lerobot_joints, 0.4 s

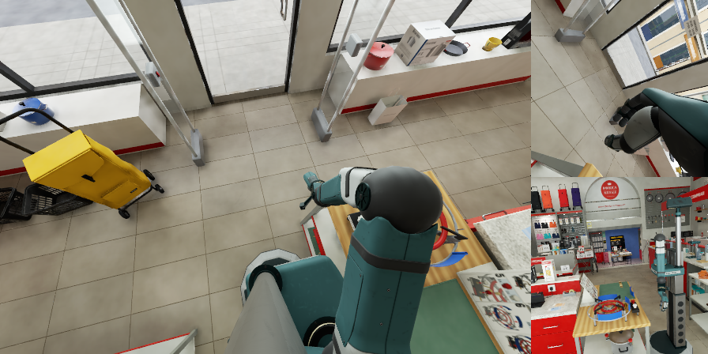R joints -71 49 118 -26 -30, 233 486 128, 32 -1 -95, -7 100 -3, 28, tips 15 25 125, 21 68 125, 4 68 125. Torso joints 843. Base. Head 77 66. Camera -47 232 921, 9 40 -91, 98 -22 0
{"j1.pos": -70.8, "j2.pos": 48.9, "j3.pos": 118.0, "j4.pos": -25.9, "j5.pos": -29.9, "grip.pos": 29, "thumb_x.pos": 15.1, "thumb_y.pos": 25.4, "thumb_z.pos": 124.8, "index_x.pos": 21.3, "index_y.pos": 67.9, "index_z.pos": 125.0, "middle_x.pos": 4.1, "middle_y.pos": 68.5, "middle_z.pos": 125.4, "t1.pos": 842.9, "forward.pos": 0.0, "left.pos": 0.0, "turn_left.pos": 0.0, "pan.pos": 77.3, "tilt.pos": 65.8}

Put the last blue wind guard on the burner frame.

{"j1.pos": -81.2, "j2.pos": 46.8, "j3.pos": 130.3, "j4.pos": -34.6, "j5.pos": -18.7, "grip.pos": 29, "thumb_x.pos": 15.0, "thumb_y.pos": 25.5, "thumb_z.pos": 124.8, "index_x.pos": 21.3, "index_y.pos": 68.0, "index_z.pos": 125.0, "middle_x.pos": 4.4, "middle_y.pos": 68.8, "middle_z.pos": 125.5, "t1.pos": 842.9, "forward.pos": 0.0, "left.pos": 0.0, "turn_left.pos": 0.0, "pan.pos": 77.3, "tilt.pos": 65.8}
